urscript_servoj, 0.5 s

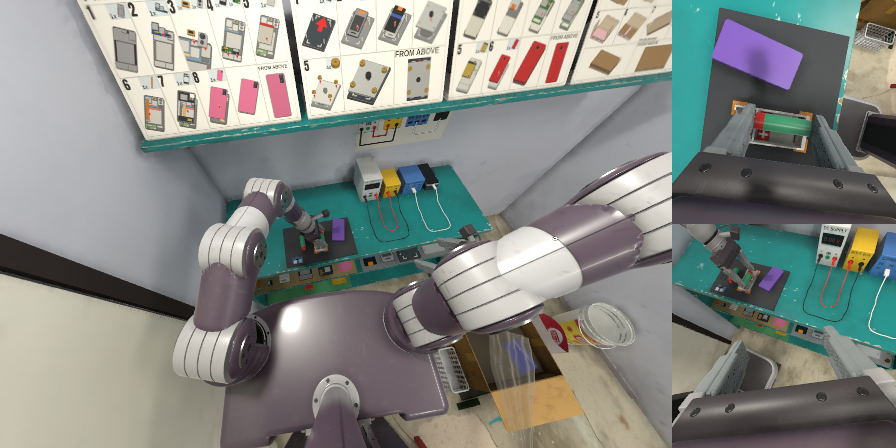R joints 77 5 35 132 63 46 9, 238 -322 326, 58 36 -73, 55 -84 3, 94. L joints -15 66 27 68 66 25 47, 474 -11 63, 3 -40 -92, -100 -8 1, 69. Torso joints 871. Base. Camera 10 -11 932, 51 -7 -85, -13 -99 0
servoj([1.3503, 0.0829, 0.6097, 2.2987, 1.1025, 0.8090, 0.1513]) # right
rq_move(0) # right
servoj([-0.2625, 1.1599, 0.4731, 1.1833, 1.1501, 0.4296, 0.8248]) # left
rq_move(67) # left
set_torso([0.871])
set_base([0.000, 0.000, 0.0000])

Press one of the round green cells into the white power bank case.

servoj([-0.2635, 1.2241, 0.4650, 1.1288, 1.1564, 0.4279, 0.8187]) # left
rq_move(94) # left
